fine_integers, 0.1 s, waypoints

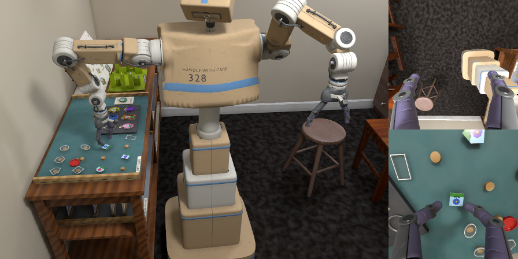R -24 -500 57, 1 0 -100, 87 -49 0, 41, tips 0 -29 146, 0 28 146. L 359 387 345, 0 0 -100, 0 -100 0, 126, tips 0 75 146, 0 -74 147. Base. Camera 1364 -204 1070, -81 8 -58, 11 99 -1
-2360,-49981,5718,27097,15845,82,4089,0,-2902,14589,0,2847,14624,35856,38709,34459,-31395,13,27,12610,0,7455,14602,0,-7407,14654,0,0,0

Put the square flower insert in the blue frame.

-1677,-50475,4551,27314,15496,76,4206,0,-2950,14591,0,2853,14618,35929,38661,34442,-31406,16,19,12610,0,7455,14603,0,-7407,14654,59,-2,6
